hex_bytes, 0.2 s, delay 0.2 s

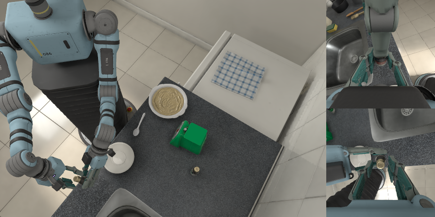R -329 899 123, 35 93 -5, -65 21 -73, 40. L -302 958 125, -41 65 -63, -64 28 71, 32. Camera 1106, 1 91 42, 100 -1 0

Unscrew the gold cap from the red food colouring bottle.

800800800800800800FDC800800800800800800FFF
